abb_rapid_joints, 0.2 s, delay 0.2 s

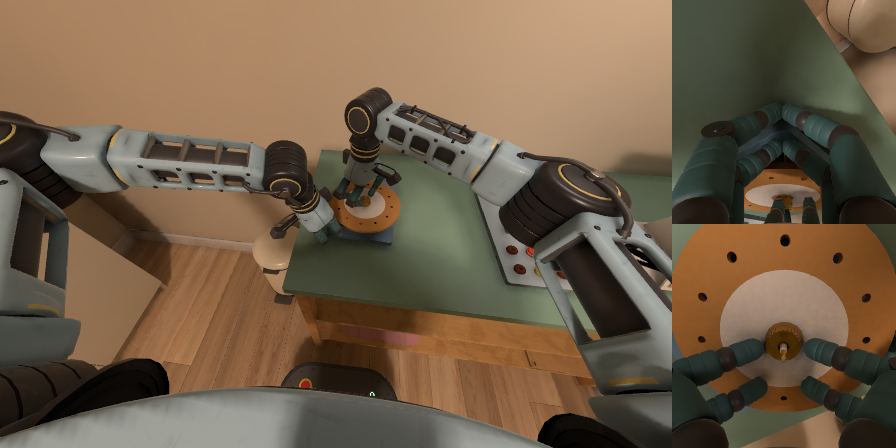R joints 87 9 -84 68 85 -94 -86, 528 -9 40, -1 0 -100, -81 58 0, 28, tips 19 -22 109, 19 22 109, -19 22 109, -19 -22 109. L joints 103 41 -107 120 -95 64 123, 433 66 25, 20 -21 -96, 72 69 0, 0, tips 18 5 130, 19 -8 131, -19 -7 129, -19 6 129. Torso joints 567. Base. Camera 127 8 459, 60 6 -80, 11 -99 0
T_ROB_R: MoveAbsJ [87.1,9.2,-84.3,67.9,85.5,-94.0,-86.1], vmax, fine, tool0;
T_ROB_R: g_MoveTo 28.5;
T_ROB_R: Set_thumb [18.6,-22.2,109.1];
T_ROB_R: Set_index [18.6,22.4,108.8];
T_ROB_R: Set_middle [-18.6,21.6,108.7];
T_ROB_R: Set_ring [-18.6,-21.6,108.6];
T_ROB_L: MoveAbsJ [102.6,41.2,-106.7,119.7,-95.3,63.7,123.5], vmax, fine, tool0;
T_ROB_L: g_MoveTo 0.0;
T_ROB_L: Set_thumb [18.5,4.8,130.1];
T_ROB_L: Set_index [18.6,-8.2,130.6];
T_ROB_L: Set_middle [-18.6,-7.5,129.3];
T_ROB_L: Set_ring [-18.6,5.6,129.3];
Set_torso [567.2];
Set_base [0.0,0.0,0.0];

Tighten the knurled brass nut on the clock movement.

T_ROB_R: MoveAbsJ [87.8,11.6,-85.9,74.5,86.7,-93.1,-144.9], vmax, fine, tool0;
T_ROB_R: Set_thumb [18.5,-22.4,108.9];
T_ROB_R: Set_index [18.6,22.2,108.5];
T_ROB_R: Set_middle [-18.6,21.2,109.0];
T_ROB_R: Set_ring [-18.6,-21.1,108.0];
T_ROB_L: MoveAbsJ [102.2,40.8,-107.1,119.3,-95.5,63.7,123.4], vmax, fine, tool0;
T_ROB_L: Set_thumb [18.5,2.4,129.2];
T_ROB_L: Set_index [18.6,-5.1,128.7];
T_ROB_L: Set_middle [-18.6,-4.6,128.5];
T_ROB_L: Set_ring [-18.6,3.4,129.1];
Set_torso [568.3];
Set_base [0.2,0.2,0.0];
